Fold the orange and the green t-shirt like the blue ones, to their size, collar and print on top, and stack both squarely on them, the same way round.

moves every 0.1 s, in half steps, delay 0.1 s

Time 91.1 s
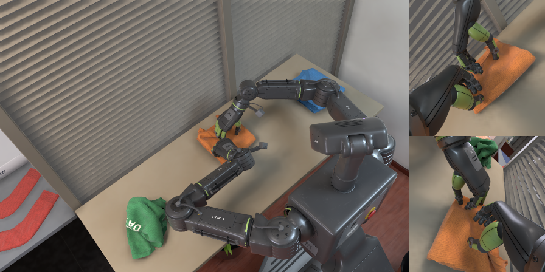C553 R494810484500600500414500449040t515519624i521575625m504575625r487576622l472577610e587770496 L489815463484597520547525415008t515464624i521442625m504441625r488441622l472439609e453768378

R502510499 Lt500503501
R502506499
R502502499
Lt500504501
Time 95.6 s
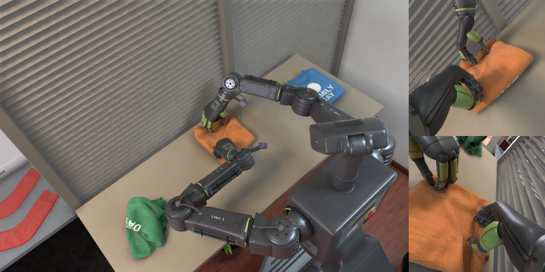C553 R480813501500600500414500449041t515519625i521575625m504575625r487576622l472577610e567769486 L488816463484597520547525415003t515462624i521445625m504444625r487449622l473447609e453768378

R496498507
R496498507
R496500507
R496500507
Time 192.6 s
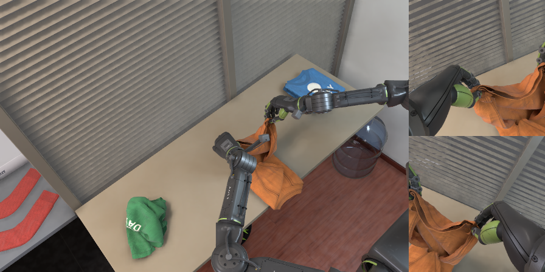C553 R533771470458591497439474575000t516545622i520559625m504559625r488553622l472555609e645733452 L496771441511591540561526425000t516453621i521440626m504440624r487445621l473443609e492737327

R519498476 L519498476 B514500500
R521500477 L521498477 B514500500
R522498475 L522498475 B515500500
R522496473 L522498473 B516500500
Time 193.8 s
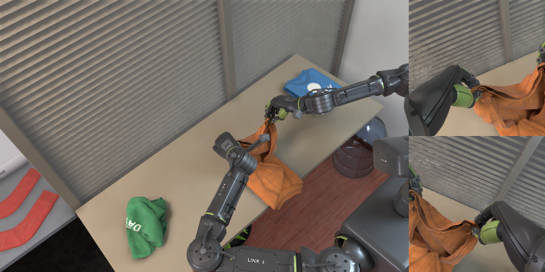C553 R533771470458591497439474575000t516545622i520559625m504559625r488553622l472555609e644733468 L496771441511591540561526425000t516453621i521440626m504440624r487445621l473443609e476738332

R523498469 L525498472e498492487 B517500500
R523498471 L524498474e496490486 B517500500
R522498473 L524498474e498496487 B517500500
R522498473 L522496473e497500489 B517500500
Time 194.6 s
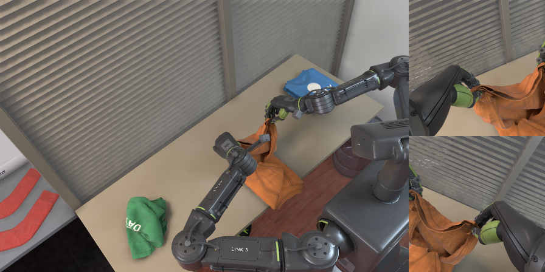C553 R533771470458591497439474575000t516545622i520559625m504559625r488553622l472555609e641733478 L497771441511591541561526425000t516453621i521440626m504440624r487445621l473443609e466738337

R519498476 L519498476 B514500500
R517498478 L518500480 B513500500
R516498480 L518498480 B512500500
R516496480 L518496480 B512500500
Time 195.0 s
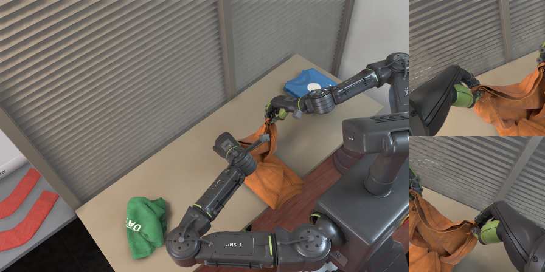C553 R533771470458591497439474575000t516545622i520559625m504559625r488553622l472555609e639734482 L496771441511591540561526425000t516453621i521440626m504440624r487445621l473443609e462738339

R516498480e506494500 L516498482 B511500500
R515498484 L513498483 B510500500
R513498485 L513498485 B509500500
R513498485 L513498485 B508500500
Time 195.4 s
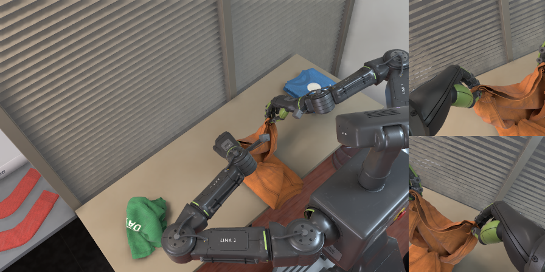C553 R533771470458591497439474575000t516545622i520559625m504559625r488553622l472555609e638733486 L496771441511591540561526425000t516453621i521440626m504440624r487445621l473443609e459738342

R510498486 L512498487 B507500500
R509498490 L510498488 B506500500
R507498490 L507498490 B505500500
R507498491 L507498491 B504500500
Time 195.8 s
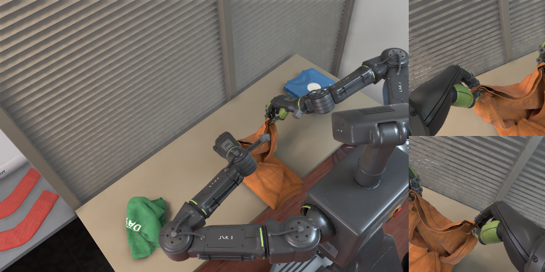C553 R533771470458591497439474575000t516545622i520559625m504559625r488553622l472555609e637733488 L497771441511591540561526425000t516453621i521440626m504440624r487445621l473443609e457738343

R504498493 B503500500
L504498495 B502500500
R503498497 L503498497
hold
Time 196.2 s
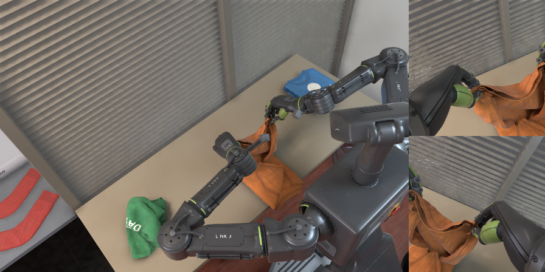C553 R533771470458591497439474575000t516545622i520559625m504559625r488553622l472555609e636733489 L496771441511591540561526425000t516453621i521440626m504440624r487445621l473443609e456738344

hold
hold
hold
R499498502 L498498501
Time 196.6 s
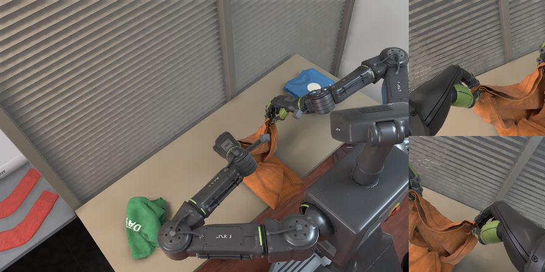C553 R533771470458591497439474575000t516545622i520559625m504559625r488553622l472555609e636733489 L497771441511591540561526425000t516453621i521440626m504440624r487445621l473443609e456738344

R496498505499500498500 L495498505499500498500
R491504510495500496500 L491504510495500496500
R487510517493500496500 L485510515493500496500
R483518524491500493500 L479518521491500493500
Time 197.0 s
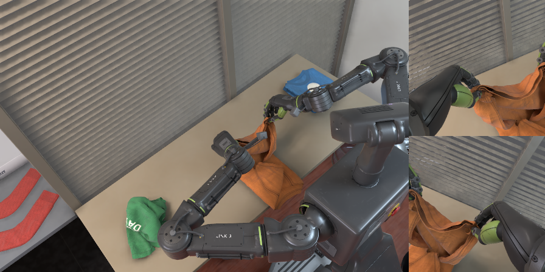C553 R531772472460591495438477575000t516545622i520559625m504559625r488553622l472555609e635733489 L495772443512592538561523424000t516453621i521440626m504440624r487445621l473443609e456738345

R477522529490500491500 L473522528490500491500
R474526534490500491500 L470526531491500489500
R475528537488500490500 L470528531488500490500
R476530535488500490500 L470528531488500490500
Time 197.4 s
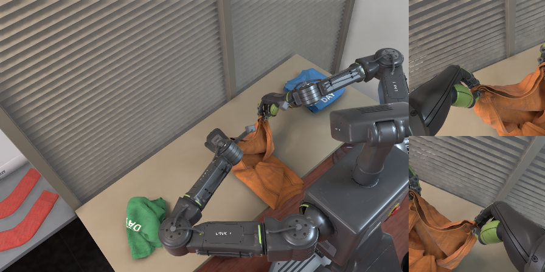C553 R527776478465593489437485577000t516545622i520559625m504559625r488553622l472555609e632734490 L490776448518593532562514423000t516453621i521440626m504440624r487445621l473443609e456739348

R476530535488500490500e470500504 L470528531488500490500
R474530534488500490500 L471530529488500490500
R474528534488502490500 L471530529488500490500e504498530
R476530533489502488500 L471530529489500488500
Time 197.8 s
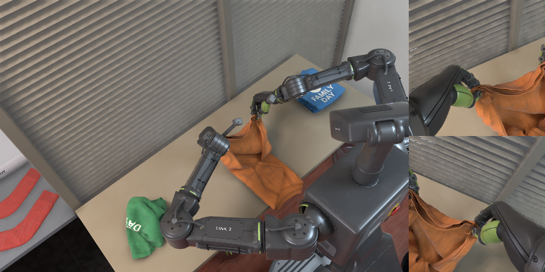C553 R522783486472594480437498577000t516545622i520559625m504559625r488553622l472555609e627735491 L484783455525594523563502422000t516453621i521440626m504440624r487445621l473443609e457741353

R476532533489500488500 L470530531488500490500
R476532533488500490500 L471532529488498490500
R476534533488500490500 L473534530488498490500
R475532530488500490500 L473534528488500490500
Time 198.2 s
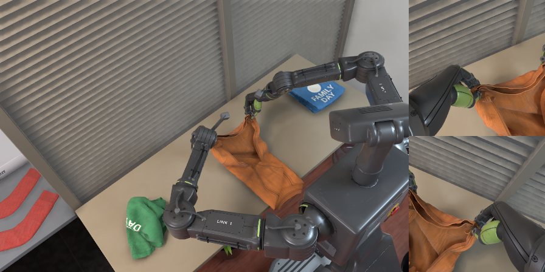C553 R516791493480593471437511577000t516545622i520559625m504559625r488553622l472555609e619737491 L478791462533593514563489423000t516453621i521440626m504440624r487445621l473443609e458742360

R475534530488500490500 L473534528488500490500
R477536531489502488500e444512492 L473536528486500490500
R477536531489502488500 L473536528486500490500
R477534531488500490500 L473536528488500490500
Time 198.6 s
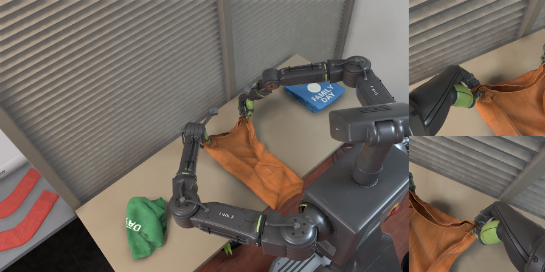C553 R510800501488591460439525575000t516545622i520559625m504559625r488553622l472555609e609740490 L471800469541591503561475425000t516453621i521440625m504440624r487445621l473443609e461745370

R477536531488500490500 L473538528488500490500
R479536529489500488500 L476534526488498490500
R480532526489500488500 L479532523488498490500
R484526520490500491500 L482526518490500493500
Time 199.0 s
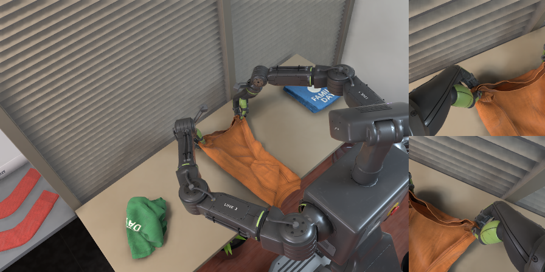C553 R506808508496587451441537572000t516545622i520559625m504559625r488553622l472555609e596746487 L466808475548587495559463428000t516453621i521440625m504440624r487445621l473443609e468749382

R487520515493502494500 L486520513491500493500
R493512510497502497500 L492514506495500496500
R496506505499500498500 L498508501496500499500
hold
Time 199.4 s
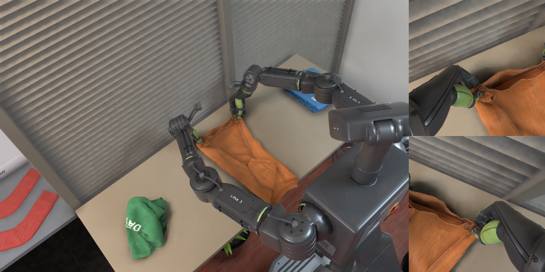C553 R503812511499585447443543570000t516545622i520559625m504559625r488553622l472555609e584749481 L463812479552585490556457430000t516453621i521440625m504440624r487445621l473443609e476751393

hold
L501496496
hold
hold
hold
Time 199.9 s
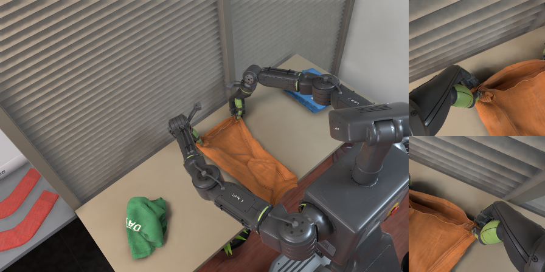C553 R503812511500585447443544570000t516545622i520559625m504559625r488553622l472555609e582750480 L463812479552585489557456430000t516453621i521440625m504440624r487445621l473443609e477751394

hold
R504496495 L504496495
hold
L504496495
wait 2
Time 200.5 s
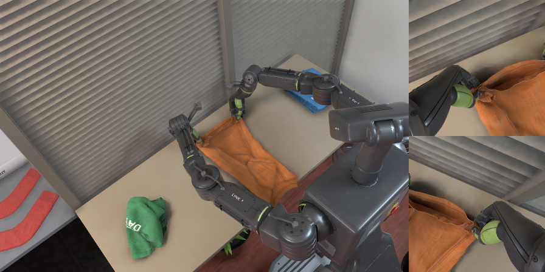C553 R503812511500585447443544570000t516545622i520559625m504559625r488553622l472555609e583750481 L463812479552585489557456430000t516453621i521440625m504440624r487445621l473443609e477751394

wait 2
R502496494 L505496497
R498496491 L508496500
R493496488 L510496501
R490498485 L512498503
R488498484 L512498503
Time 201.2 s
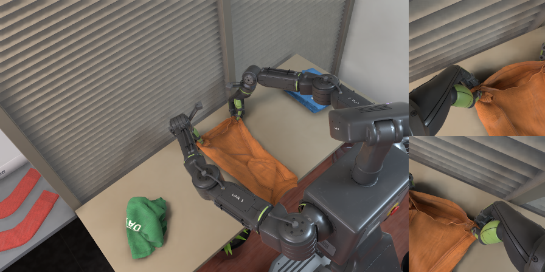C553 R502812510500585447443544570000t516545622i520559625m504559625r488553622l472555609e582750480 L464812479552585489557456430000t516453621i521440625m504440624r487445621l473443609e477751394

R490498485 L513498504
R490496485 L513496504
R490496485 L513496504
R491496487 L510496501
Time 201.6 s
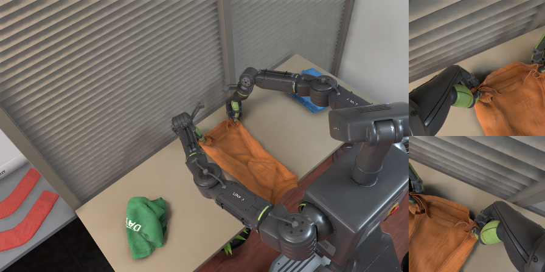C553 R499812508500585447443544570000t516545622i520559625m504559625r488553622l472555609e580750479 L466812481552585489557456430000t516453621i521440625m504440624r487445621l473443609e479751396

R496498491 L508498500
R500498494
hold
hold
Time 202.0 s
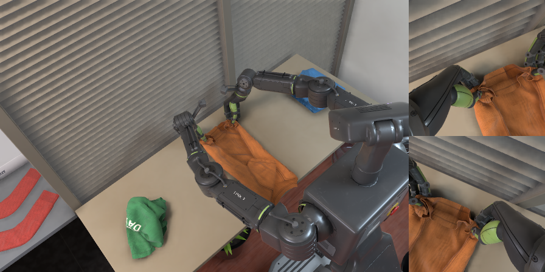C553 R497812506500585447443544570000t516545622i520559625m504559625r488553622l472555609e578750478 L467812482552585489557456430000t516453621i521440625m504440624r487445621l473443609e480751397

hold
Rt502517493i500486495m500494498 Lt502484493i499515495m500505498
Rt501513494i500488496m500495498 Lt501487495i499513496m500504499
R503496497t501511496i500489497m500496499r500501500l500501500 Lt501490496i499512496l500499500
Rt500502499i500493498m500498499r500503500l500503500 L501496496t500499499i499508497m500503499r500498500l500498500
R501494498t499491501i500501499m500502500r500508500l500506500 L501494496t499511502i500500499m500499500r500494500l500494500
Rt499491502i500501500m500501501r500505500l500504500 L502494499t499512503i500501500m500500501r500496500l500496500
R502494499t499485502i500508500m500507501r500508500l500509500 L502494499502500501500t499517502i500494500m500494500r500492500l500493500
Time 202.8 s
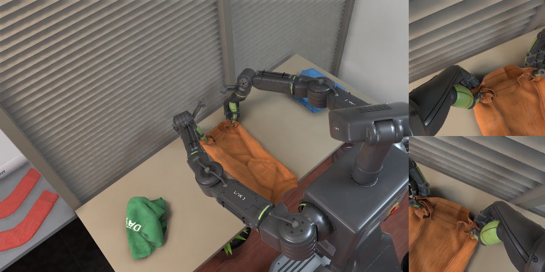C553 R496812506500585447443544570004t515539623i521558625m504559625r488558622l472559609e578750478 L467812482552585489557456430004t515459623i521441625m504440625r487441621l473439609e480751397

R502494499501500502500t500493501i500504500m500503500r500503500l500504500 L502494499504500501500t500508501i500497500m500498500r500497500l500497500
R500492500503500503500t500492500i500507500m500507500r500508500l501508500 L499492498503500503500t500508500i500493500m500493500r500493500l500493500
R499492502505500504500t500499500i500502500m500502500r500503500l500502500 L498492499505500504500t500501500i500498500m500498500r500498500l500498500
R498492501507500506500t500494500i500507500m500507500r500507500l500507500 L498492501505500504500t500506500i500493500m500493500r500493500l500493500
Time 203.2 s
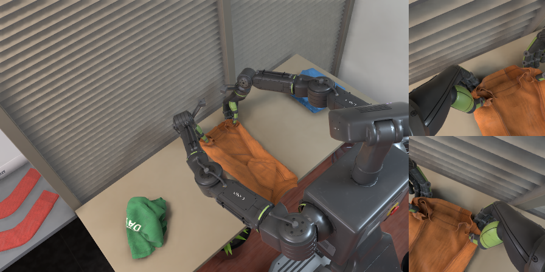C553 R496811507499585448443542570020t515529624i521564625m504564625r487564622l472566610e578750478 L466811483551585491557458429020t515471624i521436625m504436625r487436621l473434609e479751397

R499492502t500498500i500502500m500502500r500502500l500502500 L498492501505500505500t500502500i500498500m500498500r500498500l500498500
R499488502509496505500t500495500i500505500m500505500r500505500l500505500 L499486504506504508500t500505500i500495500m500495500r500495500l500495500
R497484503515490506500t500499500i500501500m501500500r500501500l500501500 L497482503509508513500t500501500i500499500m500499500r500499500l500499500
R497476503519486507500t500497500i500503500m500503500r500503500l500503500 L498476501512514516500t500503500i500497500m500497500r500497500l500497500
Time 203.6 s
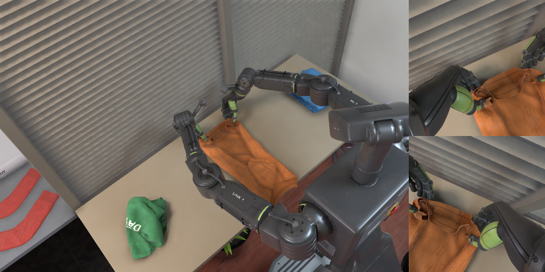C553 R495810509496588453440535571031t515524624i521570625m504570625r487571622l472572610e580749479 L465810485547588494558464426031t515476624i521430625m504430625r487430621l473428609e478750395

R498468501519484507500t500499500i500501500m500501500r500501500l500501500e510478509 L498468501512516518500t500501500i500499500m500499500r500499500l500499500
R499460504519484507500t500497500i500502500m500502500r500502500l500502500 L497460503511516520500t500502500i500498500m500498500r500498500l500498500e488478490
R499456504519484507500 L497456503511516520500e488474490
R501460504517488507500 L498458501508514515500
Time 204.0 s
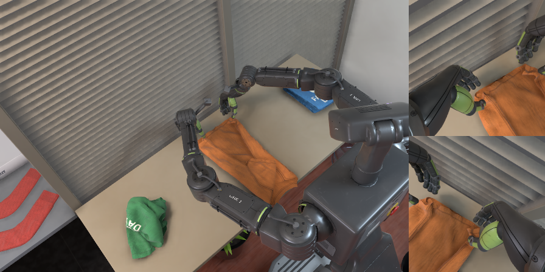C553 R494803510496594466430522568035t515522624i521572625m504572626r487573622l472574610e583744482 L463803486534594497552479417034t515478624i521428625m504428625r487428621l473426609e474747391

R499466504513490506500 L496466501507510510500
R501480502507494504500 L498478499505506505500
R501490498 L501490498501502502500
hold
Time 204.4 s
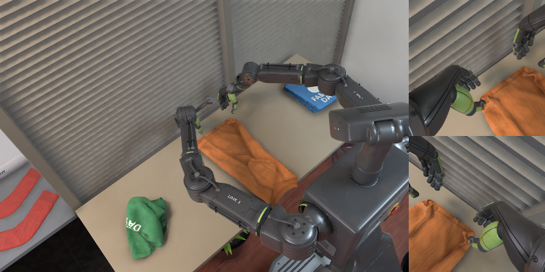C553 R493798512495596474425514565036t515521624i521572625m504572626r487573622l472574610e586741483 L462797486527596499548486413036t515478624i521428625m504428625r487427621l473426609e472744389

hold
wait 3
L501498498
hold
hold
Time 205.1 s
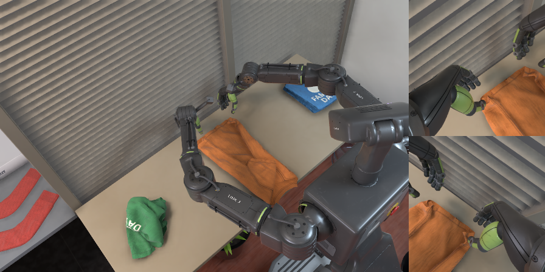C553 R493797512495596473425514565036t515521624i521572625m504572626r487573622l472574610e587741484 L462798487527596499548486413036t515478624i521428625m504428625r487427621l473426609e472744389

hold
R503498497502496501500 L504498495502502501500
R505496495504494501500t500501500i500499500r500499500 L502500494501506502500
R509496492504488501500 L502500492501512502500
R510498493506482502500i499500500m500499500l500499500 L505500491503516503500i500501500m500501500r500501500
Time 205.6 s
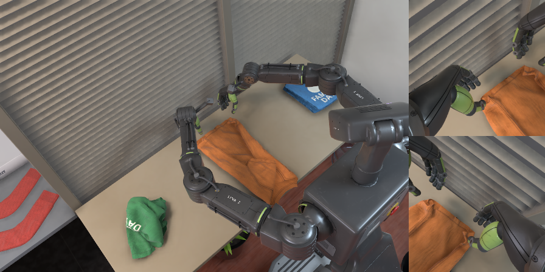C553 R494797511495597475423513562035t515521624i521572625m504572626r487573622l472574610e587741484 L462798486526597499545487412036t515478624i521428625m504428625r487427621l473426609e472744389

R512500489506476502500i500499500r500499500 L503502488503522505500
R513502485508470502500t500501500i501500500r500498500l500498500 L504504487503528505500t501499500i499500500m501500500l500501500
R515504485510466503500t501505499i500498499m500499499 L503504482505532505500t501494499i500502500m500501500r500501500
R516504486510464503500t500502500i500498500m500498500r500498500 L504504480506534508500t500499500i500499500m500500501r500502500l500502500
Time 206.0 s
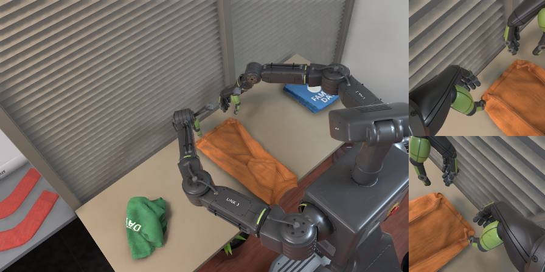C553 R496798510499598479412509547034t515522624i521571625m504571625r487571622l472573610e590742485 L462799484523597497529490405034t515478624i521429625m504428625r487428621l473426609e471746387

R515506484510462503500t500504500 L505504483506536508500t500496500i500502500m500501500
R513508483512462503500t500501500i500498500m500498500r500498500l500498500 L505504483504536507500t500502500i500499500
R513510485511462505500t500504500r500499500 L503506482504536507500t500497499i500503499m500502499l500501500
R512510487509462505500t500501500i500498500m500498500r500498500l500498500 L503504482504536507500t500501500i500499500m500501500r500501500l500501500
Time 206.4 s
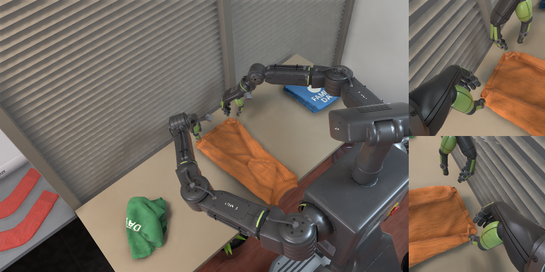C553 R499800507501599488402504521027t515526624i521569625m504569625r487569622l472571610e593746486 L462800481516599496503495400031t515475624i521429625m504429625r487430621l473428609e469749384

R512514487510462503500t500503500i500499500m500499500r500499500 L505506483504536507500t500496500i500502500m500501500l500501500
R510512486512462503500t500500501i500498500m500498500r500498500l501498500e495510496 L505506483504536507500t500500501i500502501m500502501r500502500l500502500
R510514486512462503500t500503500i500499500m500499500r500499500 L505506483504536507500t500497500i500502500m500501500
R510514488510464503500t500499500i500498500m500498500 L505504483505536505500t500501500i500502500m500502500
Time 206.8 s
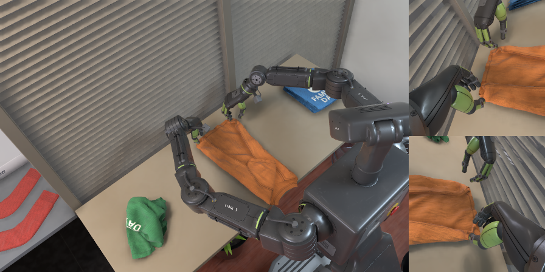C553 R500803505501600496400501492024t515528625i521567625m504567625r488567622l472569610e595749486 L462802478509599496476498403027t515473624i521432625m504431626r487432621l472429609e469751384

R508520488506470502500t500499500 L505504481505536505500l500501500
R507522490504476501500 L504504480506536508500t500501500i501500500r500501500l500501500
R507526491502482501500 L503504482504534507500t500495499i500502499
R505530491502488501500 L502504484505530505500t500501500i499500500r500501500l500501500e507496512
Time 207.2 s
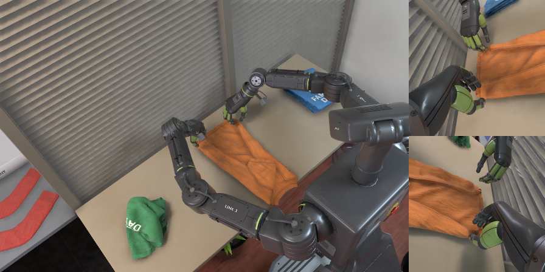C553 R502808503500600500404500471022t515528625i521565625m504566625r488567622l473569610e594752485 L463804474504600498451500413026t515473624i521433625m504432625r487433621l472431609e470753384

R504530493500490500500 L506504487503524505500t500497500i499502500m500502500
R502522494500492500500 L503500488503520505500t500494499i500504500m500503499
R502514494 L505498491501514502500t501490498i500505499m500503499
R501506496500498500500 L504500493499508502500t500503500i500499500m499500500
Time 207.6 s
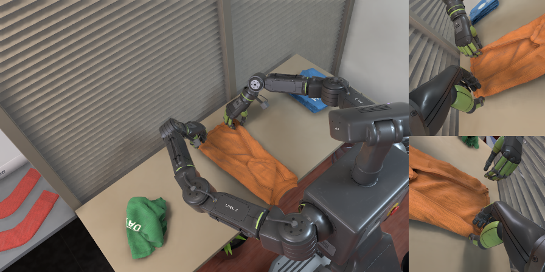C553 R502814502500600501406501465022t515528625i521565625m504566625r488567622l473569610e592756483 L463804472500600500437500422020t515470624i521435625m504434625r487433621l472431609e470753385

Lm500499501
R503498497 Lt499507502
hold
hold
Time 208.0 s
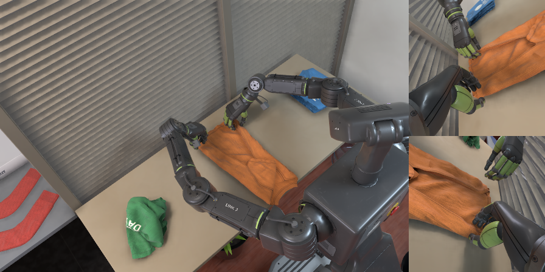C553 R502815502500600500407501464022t515528625i521565625m504566625r488567622l473569610e591757483 L463805472500600500435500424023t515472624i521435625m504434626r487433621l472431609e471753385

hold
R502498499
Rt500504499r500494500l500495500
Rt501509498i500497500m500498500
Rt501514496i500494499m500497499
Rt501512497m500496499l500498500
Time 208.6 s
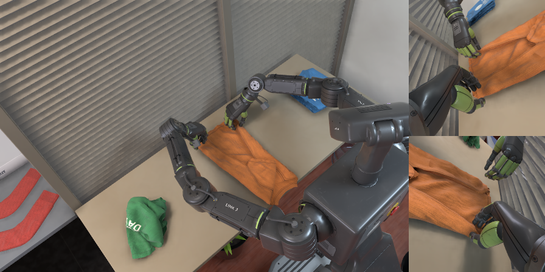C553 R502815502500600501407501464015t516534623i521564625m504564625r488561622l473564610e591757483 L463805472500600500435500424024t515473625i521434625m504434626r487433621l472431609e471753385

Rt501514495i500493497m500495498r500498500l500498500
Ri500494498l500498500
Rt501512495i499492498m500495499r500498500l500498500
Rt501512495m500496499
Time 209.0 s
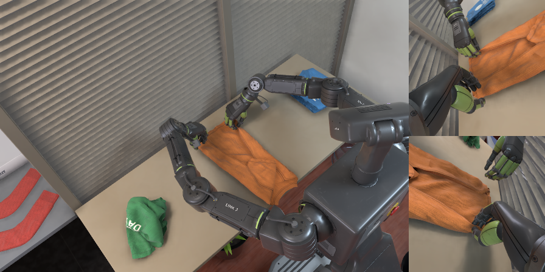C553 R502815502500600501407501464000t516545620i521559624m504560624r488559622l473561610e591757483 L463805472500600500435500424024t515473625i521434625m504434626r487433621l472431609e471753385

Rt502514494i499489497m500495499r500498500l500498500
Rt502515493i500488496m500495499r500498500l500498500
Rt502516492i500487495m500494498r500498500l500497500
Rt502517492i500486495r500498500
Rm501494498r500498500
Rl500499500
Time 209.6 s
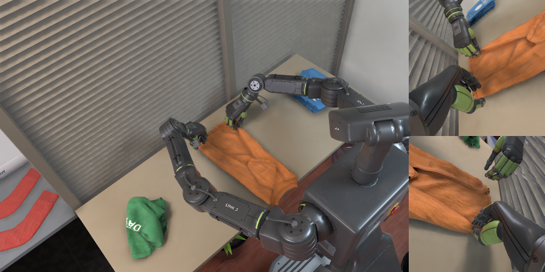C553 R502815502500600501407501464000t517546620i522559625m504557624r488556622l472558610e591757483 L463805472500600500435500424024t515473625i521434625m504434626r487433621l472431609e471753385

Rt502517492i498485495r500498500l500499500
Rl500498500
Rm500494497
Rt502518491i499484494m500493497r500499500
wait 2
Rt502519491r500499500l500499500
hold
R502500499
Ri500483493
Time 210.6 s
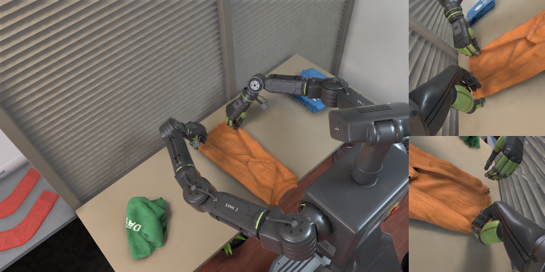C553 R502815502500600501407501464000t516546621i520560626m504556624r487553622l472555610e591757483 L463805472500600500435500424024t515473625i521434625m504434626r487433621l472431609e471753385

hold
hold
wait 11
R501494498
R501488498502498499500
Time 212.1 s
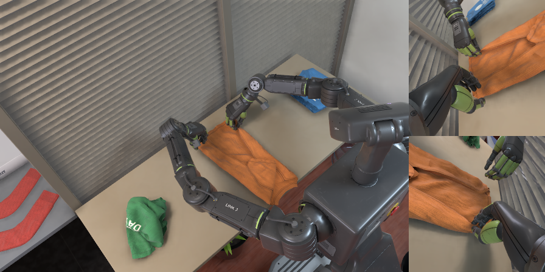C553 R502815502500600501407501464000t517547621i522560626m504556624r488553622l472555610e591757483 L463805472500600500435500424024t515473625i521434625m504434626r487433621l472431609e471753385

R499480496505496495500
R495474495506494493500
R492474491507492491500
R492478491507490490500
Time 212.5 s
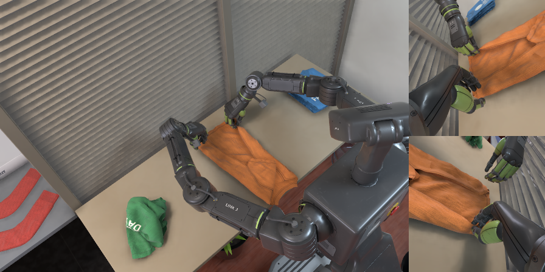C553 R501812502503600503408504462000t517547621i522560626m504556624r488553622l472555610e589754483 L463805472500600500435500424024t515473625i521434625m504434626r487433621l472431609e471753385

R490486491510490488500
R489494488510492488500
R487498486510494488500
R487502486510492486500
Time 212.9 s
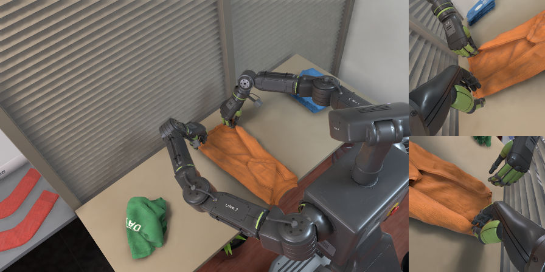C553 R499810501513599511412516456000t517547621i522560626m504556624r488553622l472555610e582751480 L463805472500600500435500424024t515473625i521434625m504434626r487433621l472431609e471753385

R487502486510492486500
R489504487508492488500
R491508487508494488500
R491510489508494488500
